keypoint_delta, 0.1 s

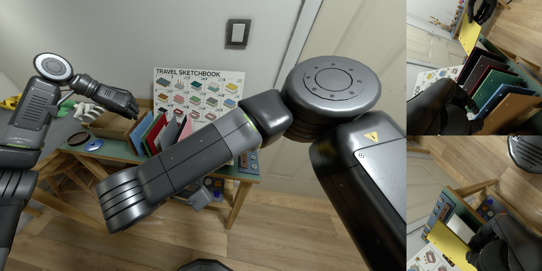R -9 319 243, 31 12 94, 27 94 -21, 0, tips 15 39 124, 20 53 126, 5 52 124, -13 49 122, -27 51 110. L -274 297 425, 8 91 42, -98 0 19, 1, tips 15 -35 125, 16 -59 126, 6 -43 74, -10 -40 66, -21 -39 60. Base. Head 4 33. Camera 1261, -1 68 73, 100 1 0

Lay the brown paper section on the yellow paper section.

R526526507488519502484519500t500516494i500488495m499498499r501498498l500500500 L501500500495500502504500500t500500500i499500500m500500499r500500500l500500500 B500500500
